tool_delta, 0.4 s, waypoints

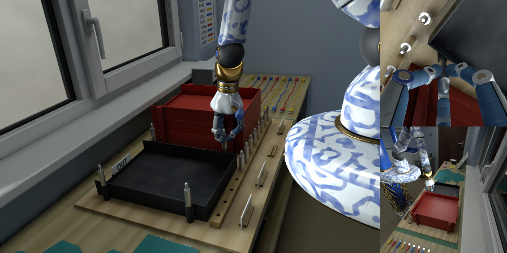R 69 416 794, -8 100 3, -96 -9 25, 8, tips 0 -11 146, 10 6 146, -12 7 146. Base. Camera 519, -4 42 90, 100 8 0

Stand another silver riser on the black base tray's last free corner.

R500499509500500500492t500514492i482492489m518490488 B500500500
